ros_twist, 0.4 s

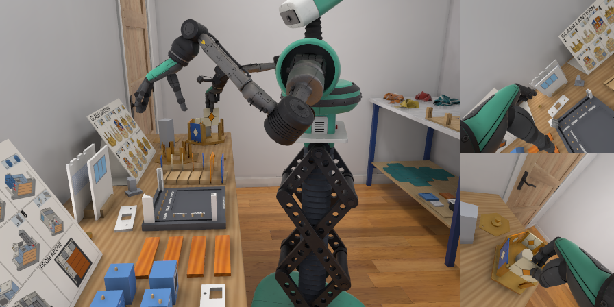R 502 -368 178, 5 -6 -100, 60 -80 7, 0, tips 15 39 124, 23 52 125, 6 53 125, -9 38 58, -22 42 51. L 398 447 337, -1 0 -100, -99 -14 1, 96, tips 15 12 123, 21 -106 124, 4 -106 125, -13 -107 122, -28 -104 102. Base. Camera -20 1393 513, 23 -93 -30, -97 -23 -2

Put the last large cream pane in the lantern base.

right_twist: {linear: {x: 0.000, y: 0.000, z: -0.047}, angular: {x: 0.00, y: 0.00, z: 0.00}}
right_gripper: {position: 0.000}
right_thumb: {thumb_x: 0.000, thumb_y: 0.000, thumb_z: 0.000}
right_index: {index_x: 0.000, index_y: 0.000, index_z: 0.000}
right_middle: {middle_x: 0.000, middle_y: 0.000, middle_z: 0.000}
right_ring: {ring_x: 0.000, ring_y: 0.000, ring_z: 0.000}
right_little: {little_x: 0.000, little_y: 0.000, little_z: 0.000}
left_twist: {linear: {x: 0.000, y: 0.000, z: 0.000}, angular: {x: 0.00, y: 0.00, z: 0.00}}
left_gripper: {position: 0.096}
left_thumb: {thumb_x: 0.000, thumb_y: 0.000, thumb_z: 0.000}
left_index: {index_x: 0.000, index_y: 0.000, index_z: 0.000}
left_middle: {middle_x: 0.000, middle_y: 0.000, middle_z: 0.000}
left_ring: {ring_x: 0.000, ring_y: 0.000, ring_z: 0.000}
left_little: {little_x: 0.000, little_y: 0.000, little_z: 0.000}
cmd_vel: {linear: {x: 0.000, y: 0.000}, angular: {z: 0.000}}
